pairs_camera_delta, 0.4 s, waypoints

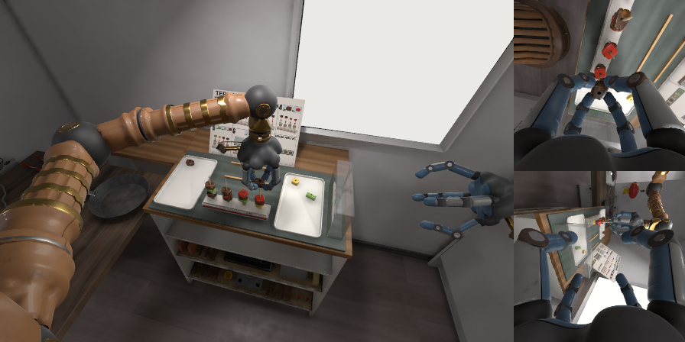R 451 76 629, -92 7 40, -5 -100 5, 112, tips 0 -66 179, 66 0 179, 0 66 178, -66 0 178. L 9 34 767, 0 71 71, -75 -47 47, 32, tips 0 25 179, 22 0 179, 0 -27 179, -24 0 179. Base. Head 7 45. Camera 759, 0 -71 -71

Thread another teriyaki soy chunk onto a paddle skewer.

R: position x=+0 y=+0 z=+0 grip=+1 thumb thumb_x=+0 thumb_y=+0 thumb_z=+0 index index_x=+0 index_y=+0 index_z=+0 middle middle_x=+0 middle_y=+0 middle_z=+0 ring ring_x=+0 ring_y=+0 ring_z=+0 | L: position x=+0 y=+14 z=+15 rotation rx=+0.1 ry=+0.0 rz=+0.0 grip=-15 thumb thumb_x=+0 thumb_y=-10 thumb_z=-4 index index_x=-11 index_y=+2 index_z=-6 middle middle_x=-1 middle_y=+16 middle_z=-7 ring ring_x=+12 ring_y=-3 ring_z=-6 | base forward=+0 left=+0 turn_left=+0.0
